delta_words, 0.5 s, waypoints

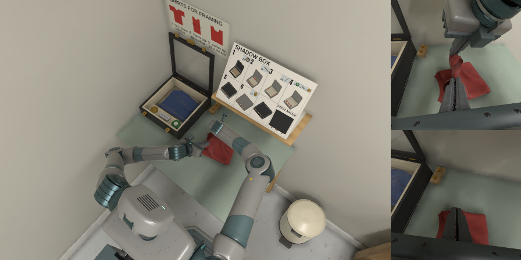R 26 1434 818, 5 87 50, 87 21 -45, 3. L -62 1428 723, 55 66 50, 76 -15 -64, 3. Base. Camera 1565, -8 87 49, 100 9 0

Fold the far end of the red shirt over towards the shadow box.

R right 20 up 15 near 10 close 3 L right 30 up 25 near 15 tipaway 0 close 1 B501500500
